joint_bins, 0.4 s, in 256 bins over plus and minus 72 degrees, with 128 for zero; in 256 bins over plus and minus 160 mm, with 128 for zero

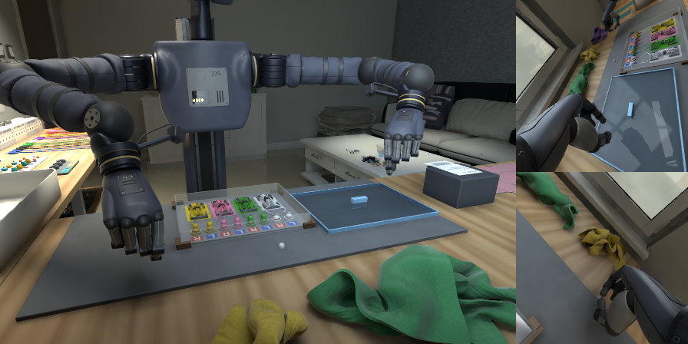R joints 87 41 -100 86 65 -48 42, 657 -184 54, 1 1 -100, 97 26 1, 0, tips 18 36 106, 19 54 108, 7 44 64, -10 41 57, -22 41 52. L joints 85 74 -89 95 110 -55 -37, 529 356 105, 0 0 -100, -64 77 0, 7, tips 15 -31 125, 16 -63 126, 6 -43 74, -10 -40 66, -21 -39 59. Torso joints 546. Base. Camera 1110 -147 324, -91 28 -30, 29 96 -2

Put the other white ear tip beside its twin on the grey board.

128 105 129 131 114 115 155 0 128 128 128 128 128 128 128 129 127 128 128 128 128 128 128 128 128 128 128 128 128 128 19 128 128 128 128 128 128 128 128 128 128 128 128 128 128 128 128 128 128 128
